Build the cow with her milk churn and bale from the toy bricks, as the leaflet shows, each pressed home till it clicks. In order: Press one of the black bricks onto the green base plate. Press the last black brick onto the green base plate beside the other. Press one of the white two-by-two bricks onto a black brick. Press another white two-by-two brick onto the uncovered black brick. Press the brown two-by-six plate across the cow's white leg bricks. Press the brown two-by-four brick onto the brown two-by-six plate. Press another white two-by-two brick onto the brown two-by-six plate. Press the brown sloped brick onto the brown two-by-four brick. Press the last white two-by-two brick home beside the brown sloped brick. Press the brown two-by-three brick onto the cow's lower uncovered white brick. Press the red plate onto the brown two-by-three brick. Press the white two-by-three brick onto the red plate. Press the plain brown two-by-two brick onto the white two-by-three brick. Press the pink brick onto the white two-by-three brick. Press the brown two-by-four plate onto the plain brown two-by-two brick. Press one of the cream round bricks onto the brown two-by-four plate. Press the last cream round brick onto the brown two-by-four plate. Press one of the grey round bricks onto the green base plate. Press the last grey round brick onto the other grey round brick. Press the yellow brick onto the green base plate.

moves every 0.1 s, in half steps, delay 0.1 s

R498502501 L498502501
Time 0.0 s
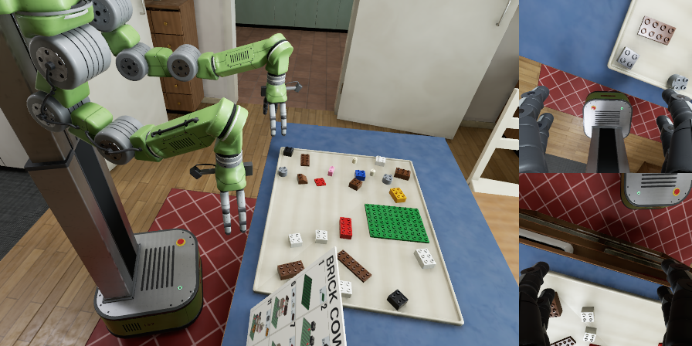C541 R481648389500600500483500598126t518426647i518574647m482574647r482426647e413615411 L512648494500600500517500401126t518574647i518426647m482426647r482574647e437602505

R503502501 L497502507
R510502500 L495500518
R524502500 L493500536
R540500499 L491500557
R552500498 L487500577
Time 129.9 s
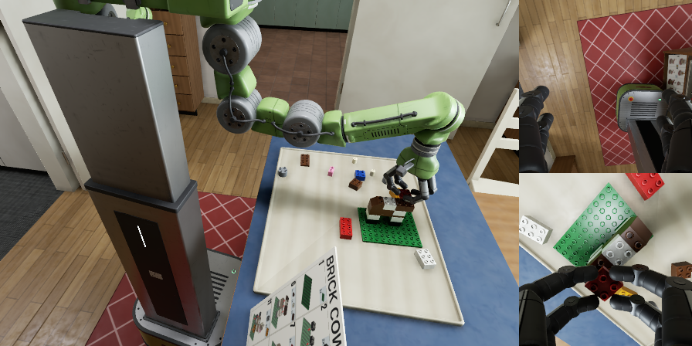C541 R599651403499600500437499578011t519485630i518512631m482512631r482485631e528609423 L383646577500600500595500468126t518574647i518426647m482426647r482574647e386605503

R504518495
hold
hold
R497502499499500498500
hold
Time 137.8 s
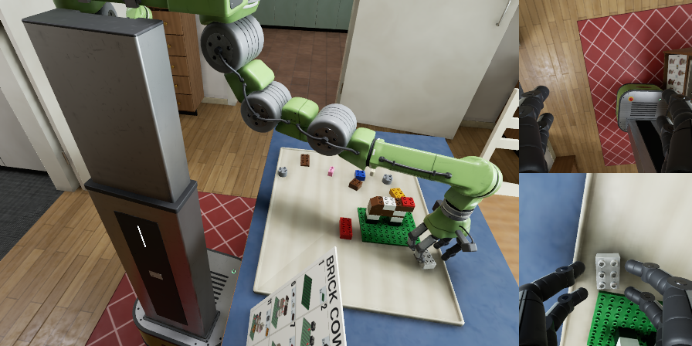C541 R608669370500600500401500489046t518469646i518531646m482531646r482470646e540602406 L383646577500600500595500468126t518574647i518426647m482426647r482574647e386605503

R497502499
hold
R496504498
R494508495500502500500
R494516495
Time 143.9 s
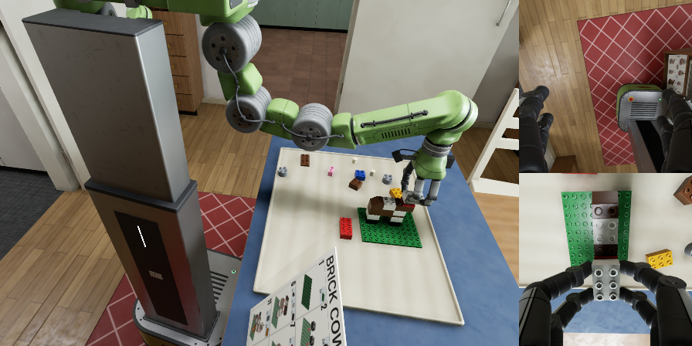C541 R603648400500600500512500599025t518481645i518521646m482521645r482480645e532610421 L383646577500600500595500468126t518574647i518426647m482426647r482574647e386605503

R499510498
R497512499
R494518499
R493524500
R490526500
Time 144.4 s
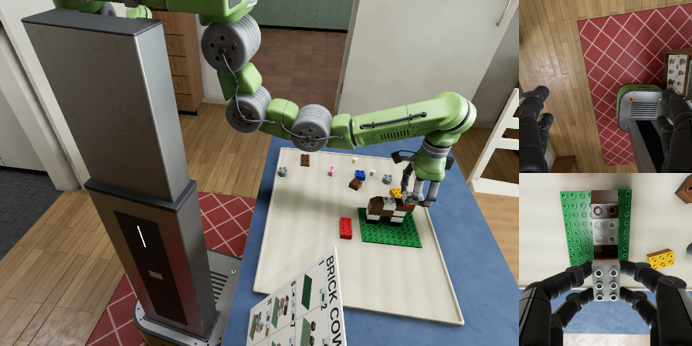C541 R602650400500600500512500599024t518481645i518521645m482521645r482481645e532612421 L382646577500600500595500468126t518574647i518426647m482426647r482574647e386605503

hold
R493522500
hold
hold
R497514499t501523490i500466483m500466483r500533484
R499508498t500508497i500487496m500487496r500512496
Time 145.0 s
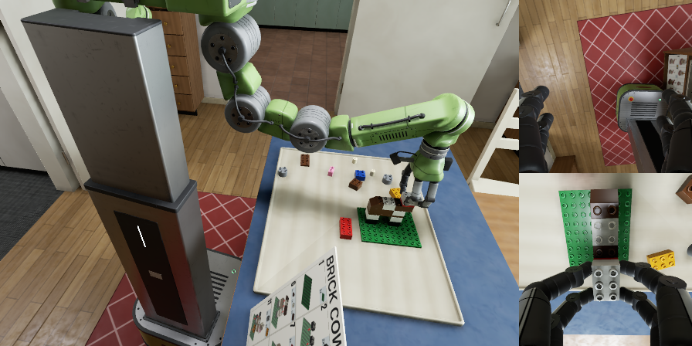C541 R602650400501600500513500599024t518481645i518521645m482521645r482480645e531612421 L382646577500600500595500468126t518574647i518426647m482426647r482574647e386605503

R499506498t500499500i500500501m500500501r500500501
R499504498i500501500m500501500r500499500
R499504498t500499500i500501500m500501500r500499500
R499502498t500498499i500501499m500501499r500499499
R499500498t500494500i500505500m500505500r500494500
R497494499500498500500t500491501i500508500m500508500r500491500
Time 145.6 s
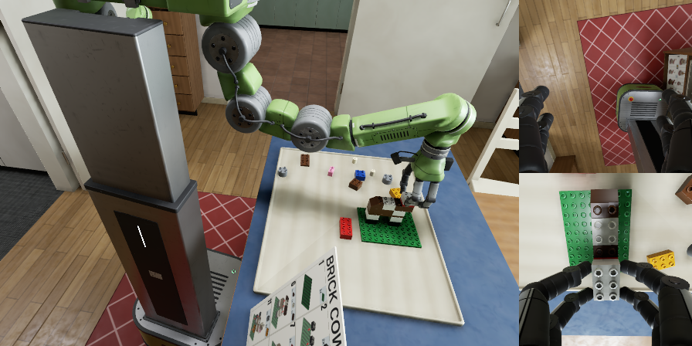C541 R602650400500600500513500599031t518477645i518524646m482524646r482477646e532611421 L383646577500600500595500468126t518574647i518426647m482426647r482574647e386605503

R495478506501494497500t500494502r500492501
R491466516501488494500t500497501i500504501m500504501
R485468527499476491500
R479478536499468488500t500499500
R475488541501464487500
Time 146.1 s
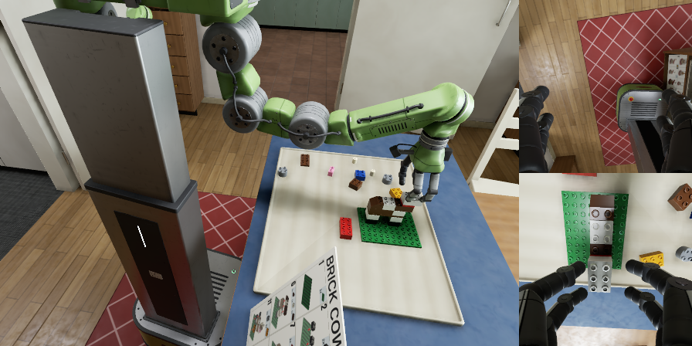C541 R601644405505600499500501600046t518470647i518532647m482532647r482469647e527610424 L383646577500600500595500468126t518574647i518426647m482426647r482574647e386605503

R473496542502462489500
R470504542504462488500
R469508540504462488500
R468512539505462489500
R468512539505462489500
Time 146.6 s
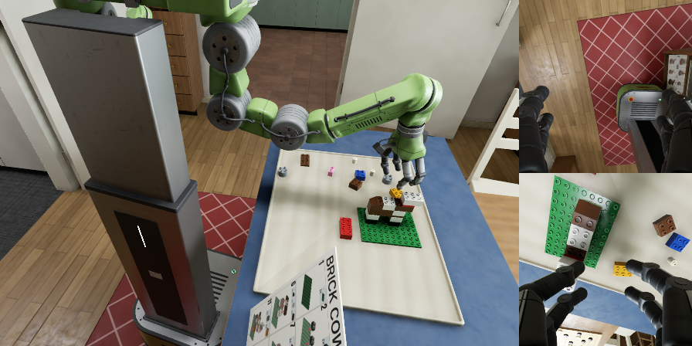C541 R594643416516599505467501594047t518469647i518532647m482532647r482469647e515616429 L383646577500600500595500468126t518574647i518426647m482426647r482574647e386605503

R469514540507464488500
R471516539509464489500
R472520541509462489500
R474520540508462490500
R475520541509462492500
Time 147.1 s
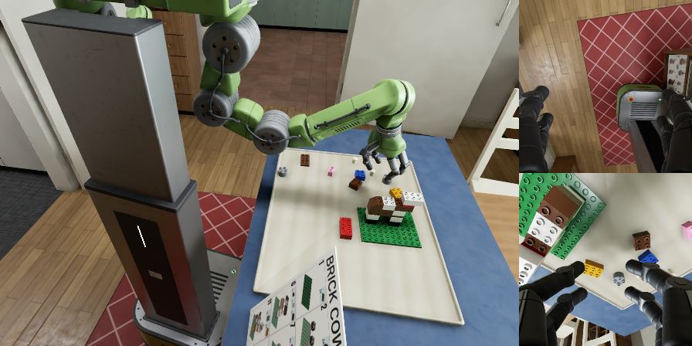C541 R587647427522596517438501578047t518469647i518532647m482532647r482469647e505622431 L383646577500600500595500468126t518574647i518426647m482426647r482574647e386605503

R478522542512464492500
R482524541512464492500
R486526543512462492500
R490526546512462492500
R493530546513462494500
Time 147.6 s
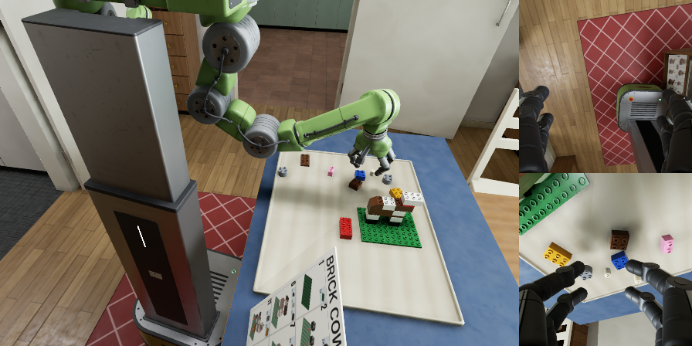C541 R583652439521592533416500554047t518469647i518532647m482532647r482469647e500626433 L383646577500600500595500468126t518574647i518426647m482426647r482574647e386605503

R500530546513464494500
R505536547514464495500
R511540548514464495500
R514546546512468497500
R511544534508478497500
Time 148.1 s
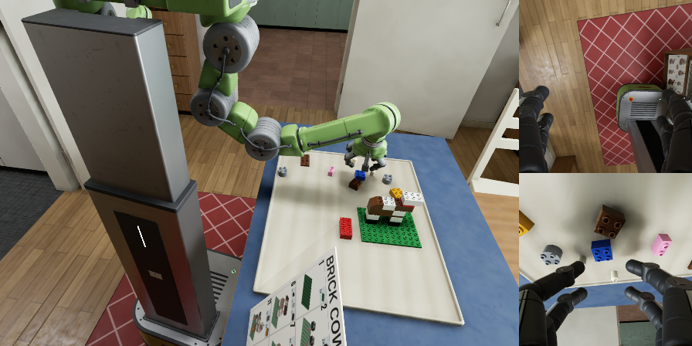C541 R583660452511587548403500524047t518469647i518532647m482532647r482469647e504628433 L383646577500600500595500468126t518574647i518426647m482426647r482574647e386605503

R508536519506488498500
R502520506503494498500
R500508500
hold
hold
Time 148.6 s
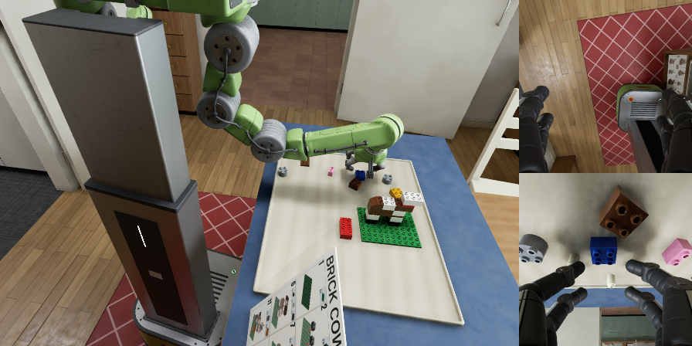C541 R585666456508585552401500515047t518469647i518532647m482532647r482469647e505630433 L383646577500600500595500468126t518574647i518426647m482426647r482574647e386605503

R501514497500502500500t500503500i500497500m500497500r500503500
R503528498t500505500i500495500m500495500r500505500e503520501 Le499492503
R503530498t500505500i500495500m500495500r500505500
R499522498t500505500i500495500m500495500r500505500
R499508498t500505500i500495500m500495500r500505500
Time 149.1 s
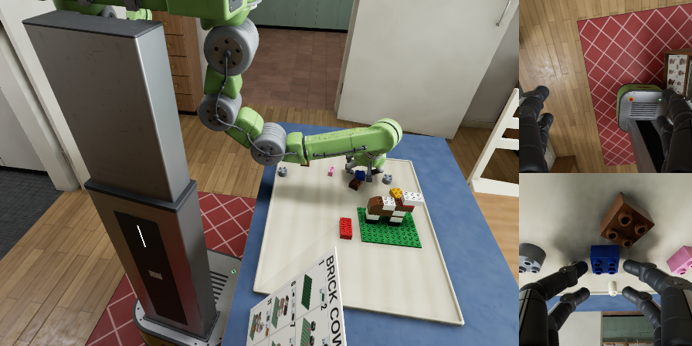C541 R586671456508585552401500516037t518474647i518527647m482527647r482473647e505633433 L383646577500600500595500468126t518574647i518426647m482426647r482574647e386605503

Rt500505500i500495500m500495500r500505500
R499502498t500505500i500495500m500495500r500505500
Rt500501500i500499500m500495500r500505500
Rm500495500r500505500
Rm500495500r500505500
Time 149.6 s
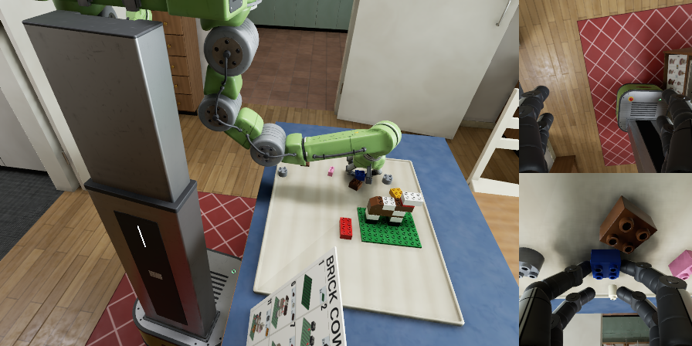C541 R585672456508585552401500516029t518478647i518524647m482520647r482480647e505633433 L383646577500600500595500468126t518574647i518426647m482426647r482574647e386605503

Rm500495500r500505500
Rm500495500r500505500
Rm500495500r500505500
Rm500495500r500505500
Rm500495500r500505500
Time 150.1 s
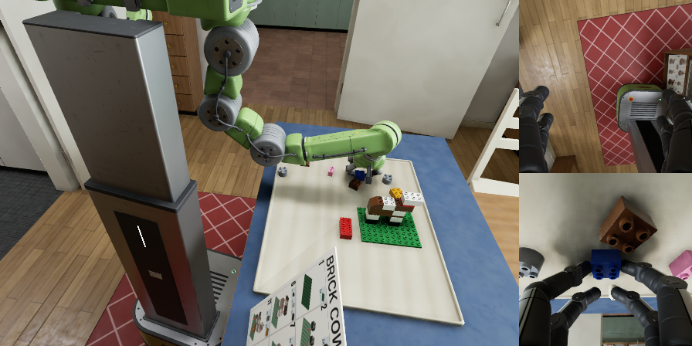C541 R585672456508585552401500516030t518478647i518524647m482513647r482488647e505633433 L383646577500600500595500468126t518574647i518426647m482426647r482574647e386605503

Rm500495500r500505500
Rm500494500r500505500
Rt500502499i500497499m500498499r500501499
Rt500508497i500488496m500491495r500509495
Rt500515495i500479492m500483490r500518490
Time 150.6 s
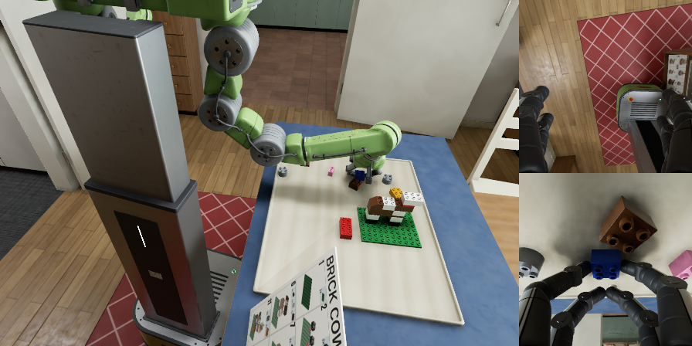C541 R585672456508585552401500516029t518478647i518523647m482507647r482493646e505633433 L383646577500600500595500468126t518574647i518426647m482426647r482574647e386605503

Rt500518493i500474489m500478487r500522487
Ri500475490r500521488
hold
hold
R497498499
R493498500
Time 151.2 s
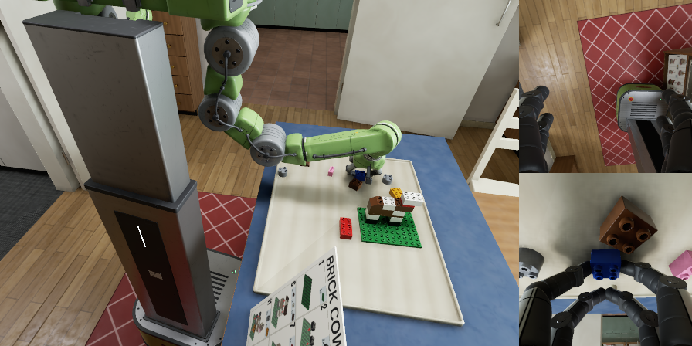C541 R585672456508585552401500516026t518480646i518522646m482505645r482495645e505633433 L383646577500600500595500468126t518574647i518426647m482426647r482574647e386605503

R485498503
R476500504
R472500505
R470500506
R475504505
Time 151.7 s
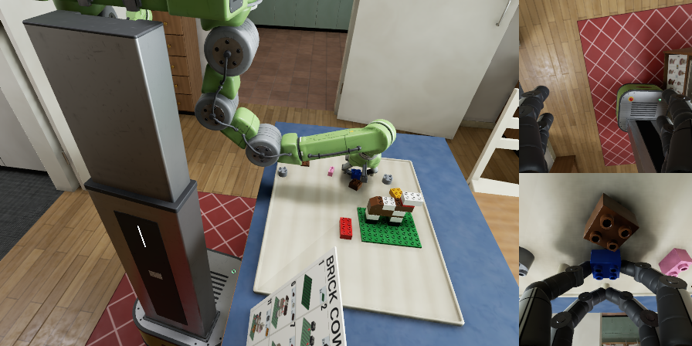C541 R581671457509585551401500516026t518480646i518522646m482505645r482495645e500634434 L383646577500600500595500468126t518574647i518426647m482426647r482574647e386605503

R481506504
R488506501
hold
R499504498
hold
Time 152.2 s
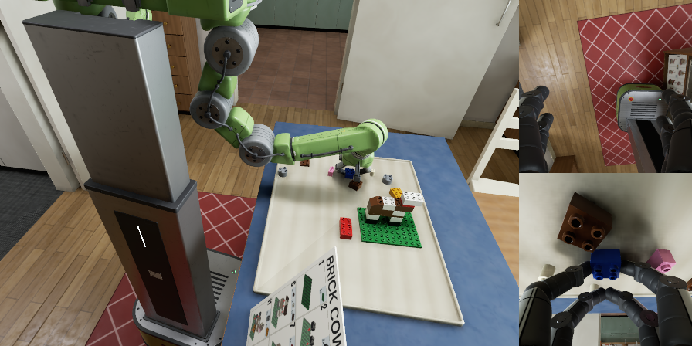C541 R577672458508585551401500516026t518480646i518522646m482505645r482495645e497634434 L383646577500600500595500468126t518574647i518426647m482426647r482574647e386605503

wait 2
Rt500509497i500487496m500489495r500511495
Rt500499500i500499500m500499500r500501500
R499500498i500501500m500501500r500499500
Rt500499500i500501500m500501500r500499500
Rt500499500i500502500m500502500r500498500
Rt500498500i500502500m500502500r500498500
Rt500491500i500508500m500513500r500487500
Rt500490500i500510500m500521501r500479501
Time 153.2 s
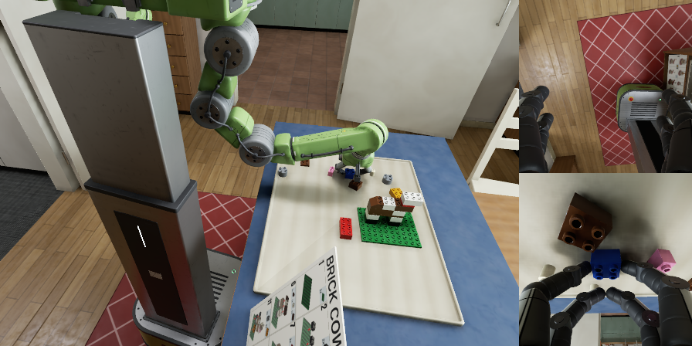C541 R577672458508585552401500516032t518477646i518525647m482508646r482492646e497634434 L383646577500600500595500468126t518574647i518426647m482426647r482574647e386605503

Rt500493500i500507500m500519501
Rt500499500i500502500
Rt500502500i500498500m500505500r500495500
Ri500497500
hold
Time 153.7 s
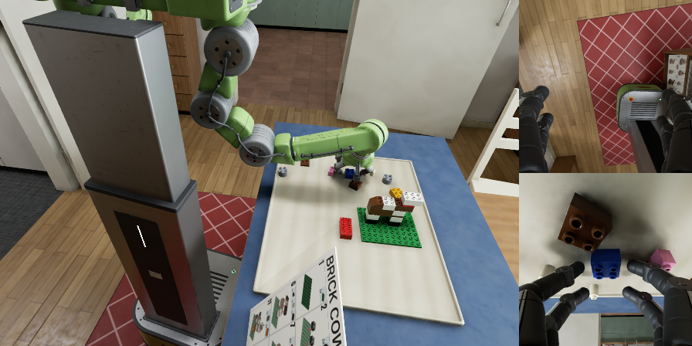C541 R577672458508585552401500516047t518469646i518532647m482529647r482471647e497634434 L383646577500600500595500468126t518574647i518426647m482426647r482574647e386605503

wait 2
R500500500
hold
R499498498
R499494498
R499484498
R499476498
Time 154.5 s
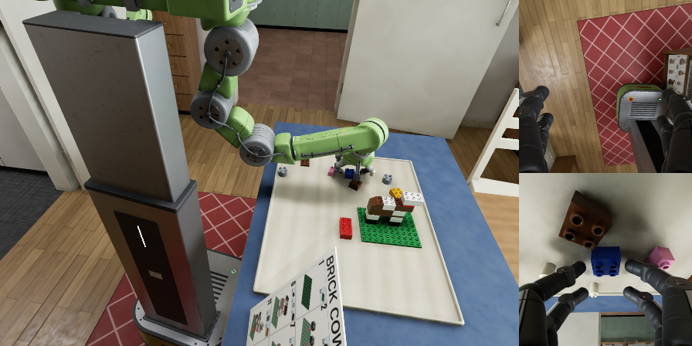C541 R577670458508585552401500516045t518470646i518531647m482530647r482470647e497634434 L383646577500600500595500468126t518574647i518426647m482426647r482574647e386605503

R499472498
R499480498
R499490498
hold
hold
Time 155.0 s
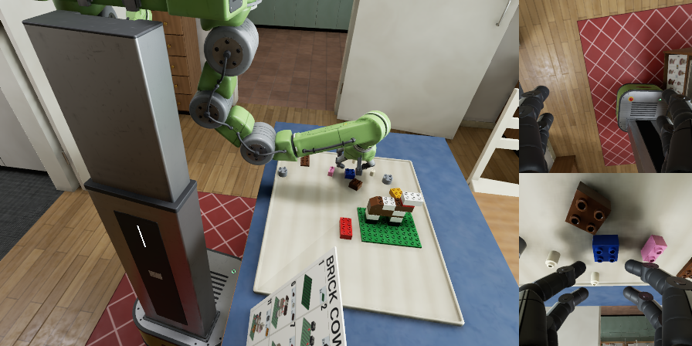C541 R577665458508585551401500516045t518470646i518531647m482530647r482470647e498633434 L383646577500600500595500468126t518574647i518426647m482426647r482574647e386605503

hold
R499494496498514501500t500499500i500501500m500502500r500499500
R500488493494526502500
R500488490491534501500m500501500
R499492488489538502500r500499500
R499494488491540504500
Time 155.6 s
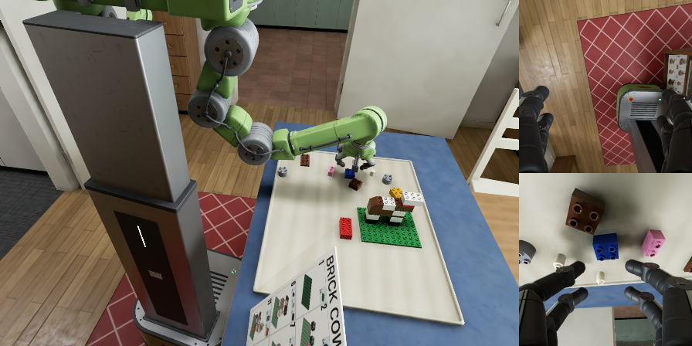C541 R578663456516588545406500534046t518469646i518531647m482531647r482469647e494634435 L383646577500600500595500468126t518574647i518426647m482426647r482574647e386605503

R499496488492538506500
R502498489492538506500
R502498489492538506500
R502498489492538506500
R501500487493538507500
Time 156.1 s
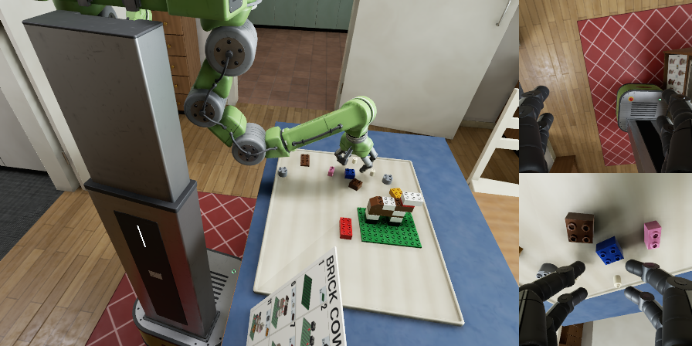C541 R578662453525591532421500561046t518469646i518531647m482531647r482469647e491634436 L383646577500600500595500468126t518574647i518426647m482426647r482574647e386605503

R501500487493538507500
R502502489495538506500
R502502489496538508500
R502502489494538509500
R502502489494538509500
